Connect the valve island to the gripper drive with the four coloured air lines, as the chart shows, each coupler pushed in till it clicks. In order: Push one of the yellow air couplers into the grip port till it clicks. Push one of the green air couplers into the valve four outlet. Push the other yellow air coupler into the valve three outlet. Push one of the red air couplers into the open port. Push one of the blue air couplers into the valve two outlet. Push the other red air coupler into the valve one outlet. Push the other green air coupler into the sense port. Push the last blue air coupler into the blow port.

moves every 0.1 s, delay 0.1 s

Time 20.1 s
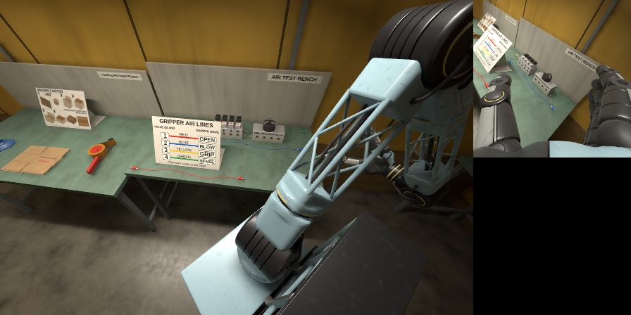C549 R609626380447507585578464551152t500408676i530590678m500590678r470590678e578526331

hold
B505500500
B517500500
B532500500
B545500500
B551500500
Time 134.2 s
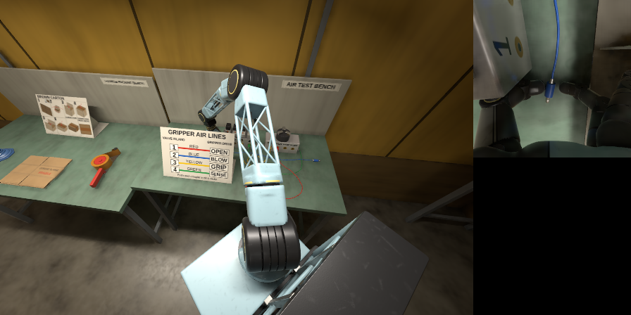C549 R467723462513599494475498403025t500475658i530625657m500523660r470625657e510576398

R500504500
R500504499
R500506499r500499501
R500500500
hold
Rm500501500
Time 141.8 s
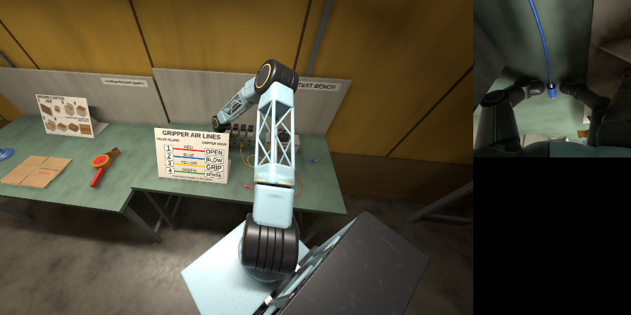C549 R459723458472596507461495408025t500475658i530625657m500523660r470625657e534572397

hold
Rm500495500
Rt500503500m500495500
Rm500495500
Rt500499500m500499500
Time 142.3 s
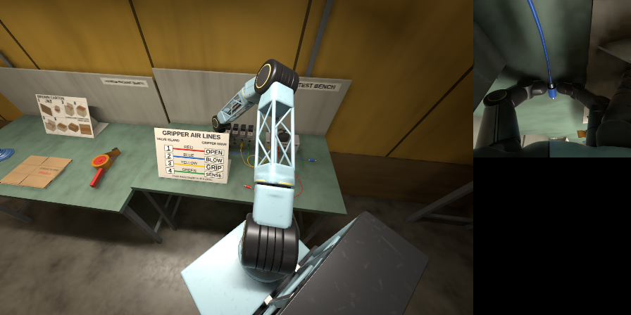C549 R459723458472596507461495408014t500480658i530625657m500517660r470625657e534572397

Rt500506496i500497502m500489493r500496503
Rt500512492i500494505m500479486r500493506
Rt500517490i500493506m500474482r500493506
Rt500516491i500493506m500475483r500492506
Rt500516492i500493506m500473483r500492506
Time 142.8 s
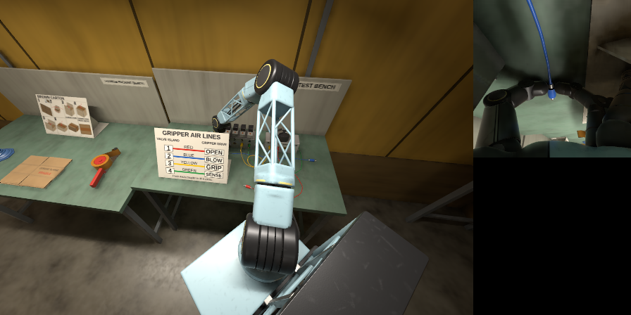C549 R459723458472596506461495408009t500482656i530624658m500514659r470618662e535573397

Ri500493506r500492506
Rm500473482r500492505
Ri500492506m500473481r500492505
Rt500511495i500496504m500481489r500497502
Rt500503499i500499501m500495498r500503498
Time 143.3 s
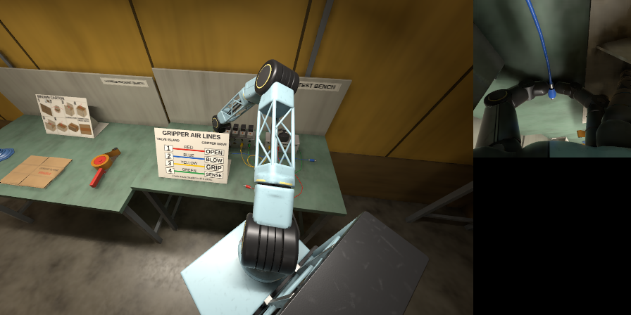C549 R459723458472596506461494408009t500482656i530623658m500514660r470607670e535573397

Rt500499500i500501500m500500501r500505497
R500500501502500500500m500501500
Rt500499499
Rt500499499i500499501m500500499
Rt500496499m500503499
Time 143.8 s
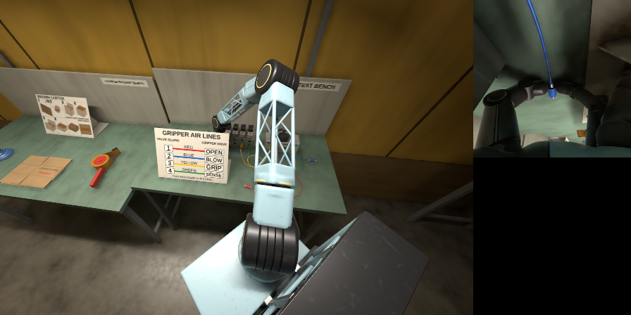C549 R459723458471596507461495408012t500480657i530624657m500516661r470611668e535572397

Rt500492501m500508499r500506496
Rm500508500r500510493
Rt500497501i500499501m500504500r500510492
R500501500t500500501
Rr500505496
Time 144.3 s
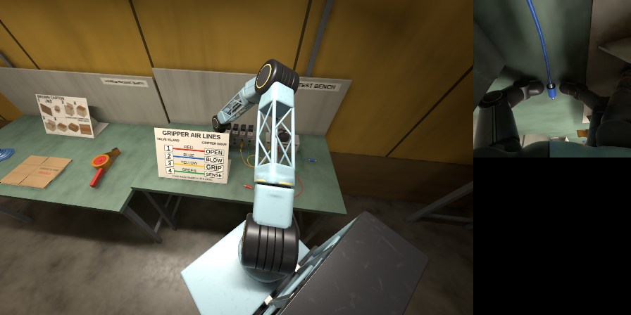C549 R459723458471596507461495408026t500474657i530625657m500523660r470619662e535572397

R500500500i500499501r500505496
R500497500r500504496
R500496500i500499500
R500497500i500500499r500503497
Ri500502498
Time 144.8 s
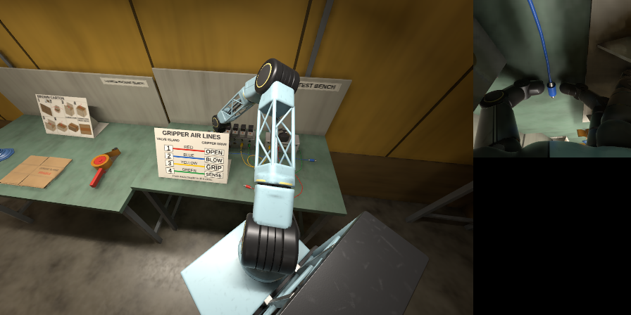C549 R459722458471596507461495408026t500474658i530623658m500523660r470621660e535572396

Ri500499501
Ri500499500
hold
R498501500i500501499
R497502501499500500500i500506495
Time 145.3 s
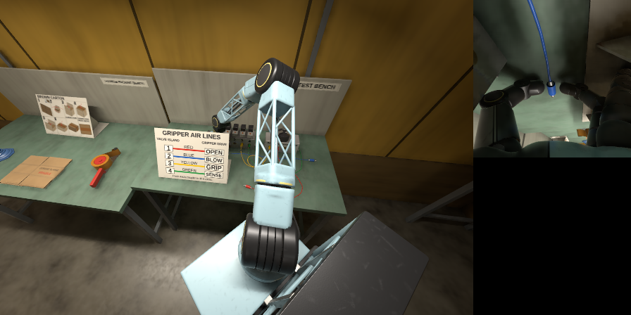C549 R458722458471596507461495408026t500474658i530619662m500523660r470622659e535571396

R497503501499499501500i500506494
R497504501i500506494
R498504500i500503497
R499504500i500501499
R500505500
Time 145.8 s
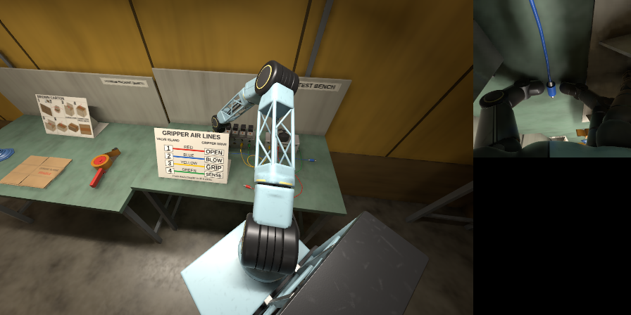C549 R457724459471595506462494408025t500475657i530626656m500523660r470622659e535574398

R500506499i500499501
R500500500t500499502
R500499499i500498502
Rt500499502
hold
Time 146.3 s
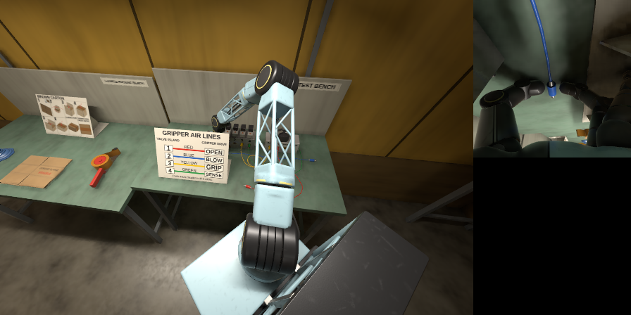C549 R457723459471595506462494408025t500475658i530625657m500523660r470622659e535574397

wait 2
Rt500502500m500498500r500502498
Rt500505500m500495500
hold
Rt500504500m500495500r500503497
Rt500503500m500495500
Rt500503500m500495500
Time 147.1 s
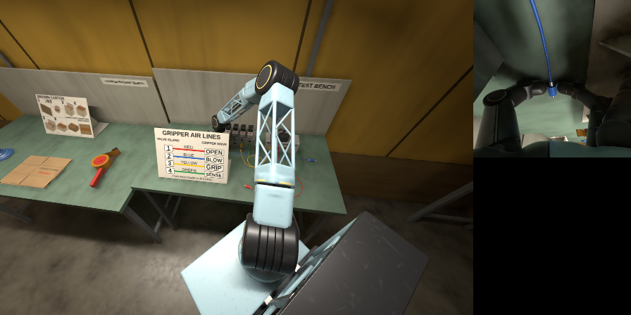C549 R457723458471595506462494408016t500479658i530625657m500518660r470621660e535574397

Rt500500499m500498499
Rt500506496i500495504m500488493r500501499
Rt500513492i500493506m500478486r500497502
Rt500516490i500493506m500474483r500494505
Rt500515491i500492506m500476484r500494505
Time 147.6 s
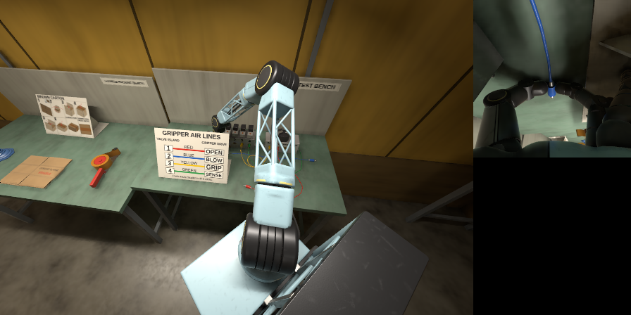C549 R457723458471595506462494408009t500481656i530623658m500514659r470616664e535574398

R500501500t500517491i500492506m500474483r500495503
Ri500492506r500496503
Rr500496503
Rt500516491i500492506m500473482r500495503
R500499501r500498501
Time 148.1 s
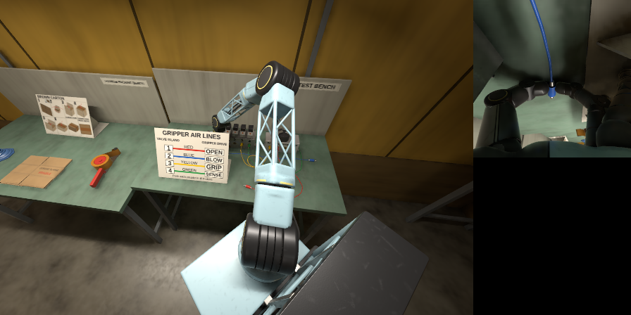C549 R457723458470595505462493408009t500483656i530621660m500515659r470609670e536574398

R500494501
R500490501501500499500i500492506r500497501
R499487499t500515492i500492505r500495503
R497487497499502498500t500512494i500492505m500478486r500493504
R496489496497505495500t500508496i500492505m500483490r500491504
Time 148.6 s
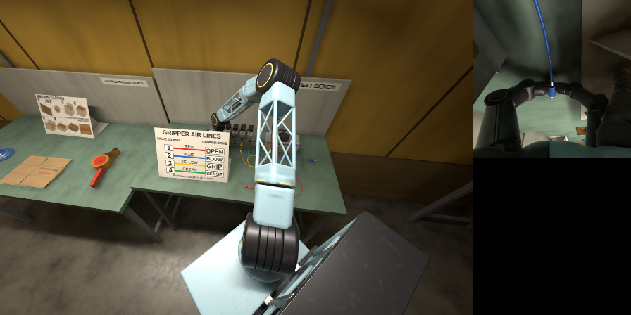C549 R457719458471596505461494408009t500483656i530611667m500515659r470603673e534570396

R495491495495508492500t500506498i500492505m500487493r500495503
R494492493494514490500t500507497i500492505m500486492r500497501
R496492492494519490500t500509495i500492504m500483490r500498501
R500492493495522492500t500512494i500492504m500480488r500500499
R505495494497524496500t500513493i500494503m500477486r500499500
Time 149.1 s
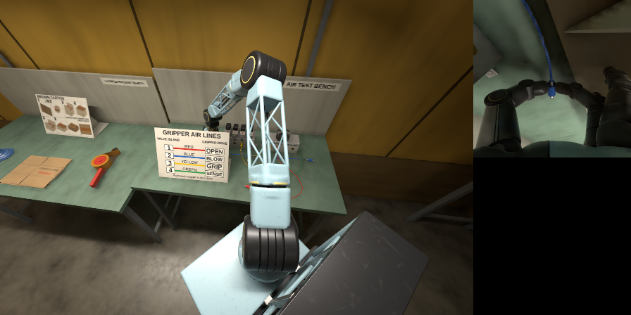C549 R456715455485599501442492419009t500482657i530600674m500514660r470596676e520564393

R509497495499524499500t500515491m500475483r500499500
R511498496500522499500t500516491m500473481
R512498498501519500500
R515499499501518500500
R521499501501520500500
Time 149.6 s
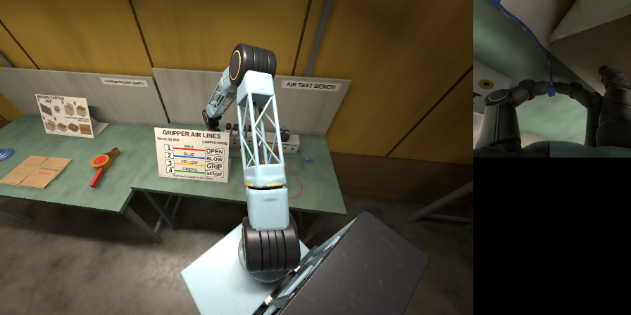C549 R462713453489599505412493453009t500482657i530594676m500514660r470595676e512556387

R525498501501522501500
R528498500502522501500
R529497501502521500500
R526497499502518500500
R526498499502514499500
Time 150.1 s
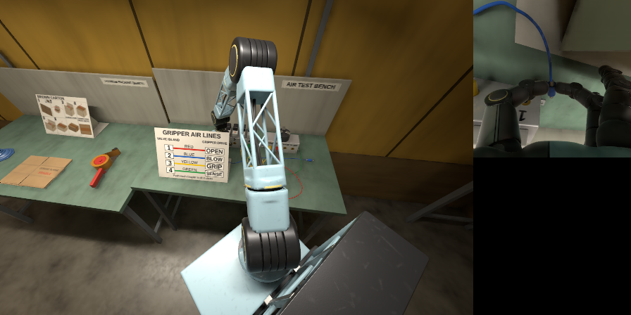C549 R474712454491599511401493488009t500482657i530594676m500514660r470595676e511551383

R529499498501512496500
R530501498499511493500
R527502498498508491500
R523502499497505491500
R515501500497503492500
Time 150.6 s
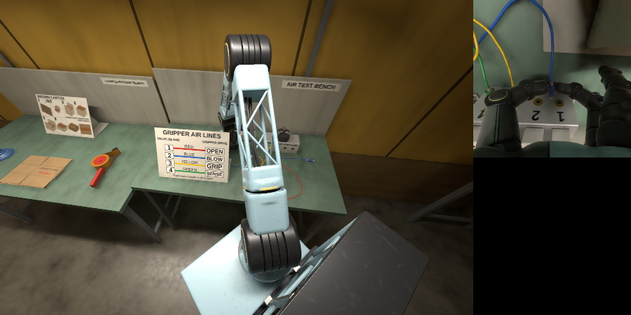C549 R489712453502599512401501510009t500482657i530594676m500514660r470595676e507548380

R508501500498501495500
R503500500t500515491r500499500
Rt500512493i500498501m500478485r500497501
R500500500500500499500t500508496i500494502m500483490r500494502
Rt500506497i500496501m500487492r500496502
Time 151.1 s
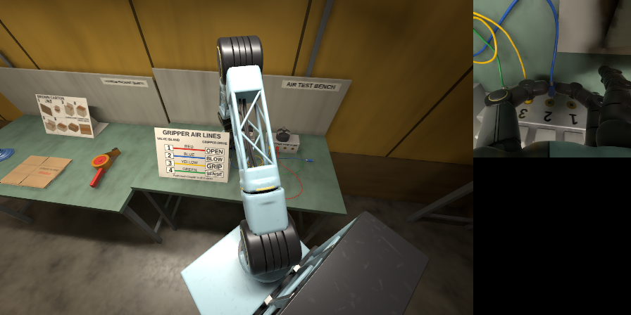C549 R494713453510599509401509512009t500482657i530593677m500514660r470593677e502550380

Ri500499500r500500501
Ri500503499r500503499
hold
hold
R502501503504499500500i500502499r500502499
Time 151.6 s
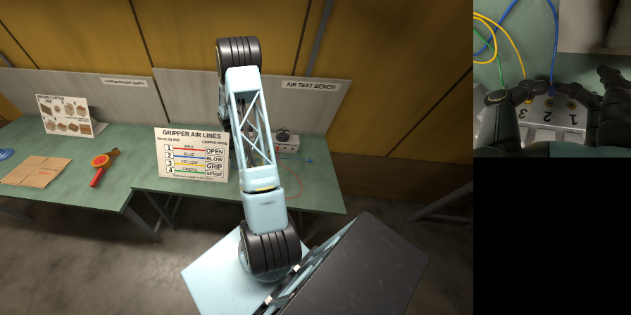C549 R494713453510599509401509512009t500482657i530592677m500514660r470592677e502550380

R504502505508498500500
R503502506509497499500t500508496m500485491
R503501506508497499500t500510495i500501500m500482489
R502501507506498499500t500508496m500485491
R502500506504499500500t500507497i500499500m500486492r500499500
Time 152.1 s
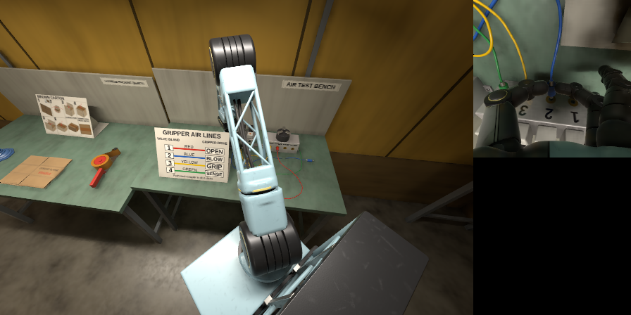C549 R496714456510597521401508510009t500482657i530594676m500514660r470594676e498549379

R501500506i500499500m500487492
R502500507r500501500
R501500508t500508496i500501500m500485491r500501500
R501499507t500510495m500482489
R502500506t500511494m500480487
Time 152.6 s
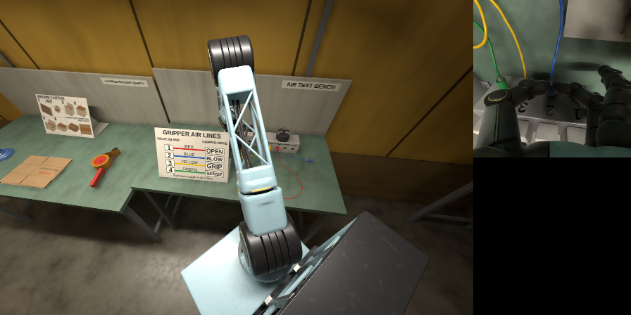C549 R496714459510596524401508509009t500482657i530594676m500514660r470596676e497550379

Rt500513493m500477485
Rt500515492m500475482
R502500504500501500500t500516491m500472480
hold
hold
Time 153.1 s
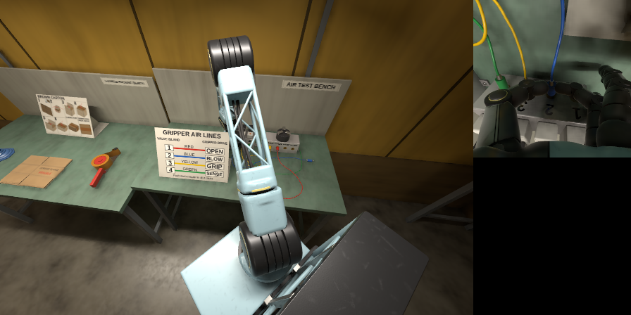C549 R496714459510596525401509508009t500482657i530594676m500514660r470596676e497550380

R501500502
R501500500t500512494m500478486
Rt500504498m500492496r500499500
R501500500t500499500m500499500r500500501
Rm500501500r500500501
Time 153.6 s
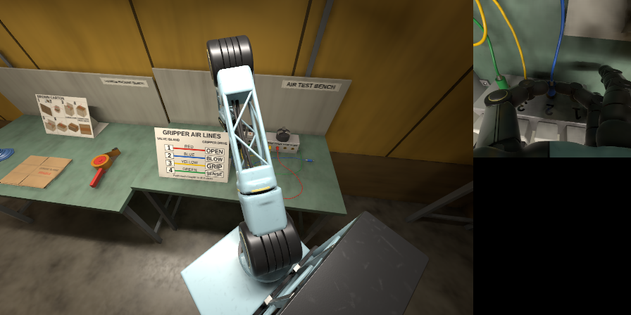C549 R496714459510596525401509508009t500482657i530594676m500515660r470596675e497550379

Rt500499500r500499500
Rm500500499
R501500499t500499500m500500499
R500500493496501501500
R499501488493501501500t500503499i500530481m500495497r500528482
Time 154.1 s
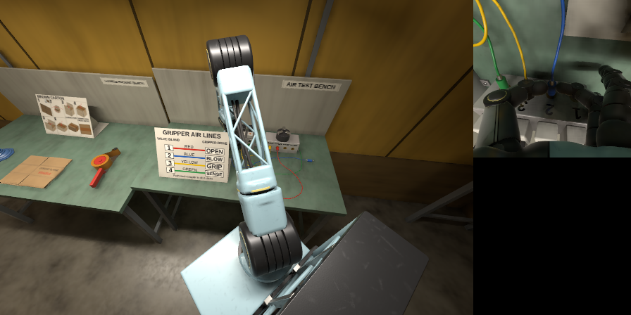C549 R496714459511596524401509508013t500481657i530594676m500517660r470596675e496550379

R498504489495501501500t500510495i500525485m500484491r500523486
R496507492498500501500t500516491i500511493m500476485r500510494
R497505495t500517490i500495504m500476484r500492505
R499501498499500500500t500515492i500492506m500479487r500492505
R500499502t500513494i500492505m500480488r500492505
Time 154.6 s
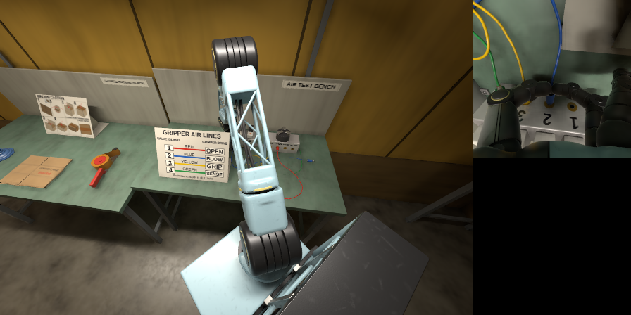C549 R495716454510598518401508509000t500487655i530613666m500509656r470611667e499550380

R501498505t500511495i500495503m500483490r500492505
R502498508t500509496i500494503m500486493r500492504
R502498509t500507497i500495503m500488494r500493504
R501498511t500505498i500497501m500492496r500499501
R502499513t500503499i500502499m500495498r500505498
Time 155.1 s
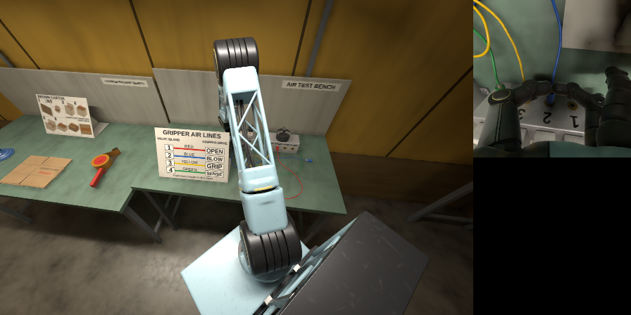C549 R495715456510598517401509508000t500488656i530603673m500509658r470601673e500551381

Rt500502500i500507495m500497500r500509495
Ri500509494m500496499r500510494
Rt500503499i500508495r500509494
Rm500494498
hold
